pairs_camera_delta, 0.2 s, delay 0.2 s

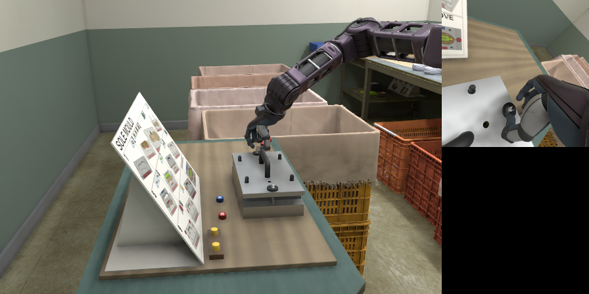R 104 9 1149, 4 97 24, -56 -18 81, 18, tips 14 18 90, 14 61 92, 5 36 60, -8 35 52, -18 34 47. Base. Camera 483, -2 -94 -34

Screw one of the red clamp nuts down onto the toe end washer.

position x=+18 y=-30 z=+19 rotation rx=+0.6 ry=+0.0 rz=+0.3 thumb thumb_x=+0 thumb_y=+0 thumb_z=+0 index index_x=+0 index_y=+0 index_z=+0 middle middle_x=+0 middle_y=+0 middle_z=+2 ring ring_x=+0 ring_y=-1 ring_z=+3 little little_x=+0 little_y=-1 little_z=+2 | base forward=+0 left=+0 turn_left=+0.0
